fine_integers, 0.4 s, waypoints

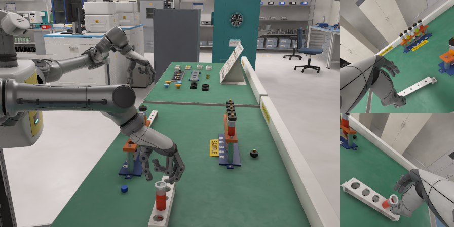R 521 -539 143, 0 0 -100, 94 -33 0, 41, tips 14 22 134, 26 79 135, 7 80 135, -11 43 71. L 559 192 223, 0 0 -100, -96 27 0, 69, tips 12 -8 134, 26 -93 136, 7 -94 136, -11 -44 71. Base. Camera 397 -1249 567, 19 92 -33, 98 -21 0
52067,-53858,14305,-25603,-18108,-5,4133,1391,2226,13417,2579,7944,13530,682,8014,13526,-1079,4343,7117,55868,19201,22285,-19012,24962,6,6882,1166,-847,13417,2607,-9318,13593,698,-9380,13554,-1074,-4356,7107,0,0,0

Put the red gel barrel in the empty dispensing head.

52033,-54273,13671,-25658,-18103,-9,4151,1354,2208,13416,2563,7927,13526,680,8018,13523,-1081,4297,7153,55875,19209,22284,-19019,24968,-12,6867,1167,-874,13419,2604,-9291,13564,692,-9313,13544,-1077,-4375,7085,2,-1,-2
